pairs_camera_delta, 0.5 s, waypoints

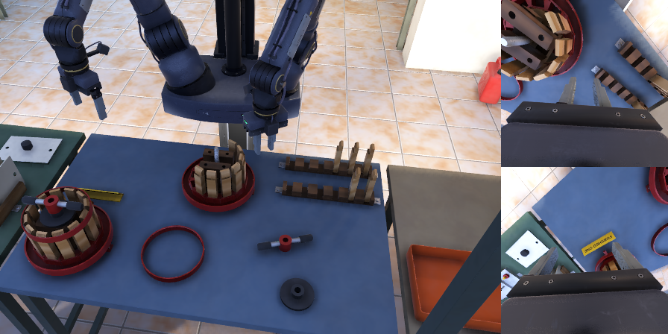R -448 -166 1136, 0 71 71, 80 43 -43, 100. L 38 -55 1137, -1 71 70, 90 -29 32, 30. Base. Camera 931, 0 -71 -70

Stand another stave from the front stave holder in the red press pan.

R: position x=+1 y=+0 z=+0 | L: position x=+187 y=-38 z=+55 rotation rx=+0.0 ry=+19.7 rz=+18.6 | base forward=+0 left=+0 turn_left=+0.0
